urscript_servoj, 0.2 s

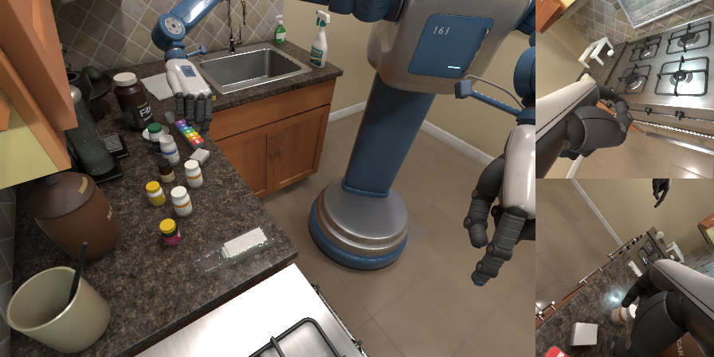R joints 69 105 -83 94 135 -53 -89, 514 -739 143, 23 -8 -97, 57 82 7, 36, tips 22 26 176, 22 103 178, 9 62 104, -14 57 93, -30 55 84. L joints 71 13 -58 90 35 -98 57, 826 -49 240, 0 0 -100, -100 0 0, 0, tips 47 -111 134, 41 -156 172, 8 -57 91, -14 -53 83, -31 -53 77. Torso joints 462. Camera 1181 -356 642, -69 -15 -70, -23 97 2
servoj([1.2012, 1.8300, -1.4458, 1.6407, 2.3614, -0.9279, -1.5471]) # right
rq_move(188) # right
set_thumb([0.022, 0.026, 0.176]) # right
set_index([0.022, 0.103, 0.178]) # right
set_middle([0.009, 0.062, 0.104]) # right
set_ring([-0.014, 0.057, 0.093]) # right
set_little([-0.030, 0.055, 0.084]) # right
servoj([1.2334, 0.2182, -1.0114, 1.5737, 0.6055, -1.7131, 0.9926]) # left
rq_move(255) # left
set_thumb([0.047, -0.111, 0.134]) # left
set_index([0.041, -0.156, 0.172]) # left
set_middle([0.008, -0.057, 0.091]) # left
set_ring([-0.014, -0.053, 0.083]) # left
set_little([-0.031, -0.053, 0.077]) # left
set_torso([0.462])

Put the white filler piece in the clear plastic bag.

servoj([1.2119, 1.7702, -1.4837, 1.5506, 2.4004, -0.9990, -1.7444]) # right
rq_move(183) # right
set_thumb([0.021, 0.025, 0.177]) # right
set_index([0.021, 0.108, 0.178]) # right
set_middle([0.009, 0.062, 0.105]) # right
set_ring([-0.015, 0.057, 0.094]) # right
set_little([-0.030, 0.055, 0.085]) # right
set_middle([0.007, -0.056, 0.092]) # left
set_little([-0.031, -0.053, 0.078]) # left
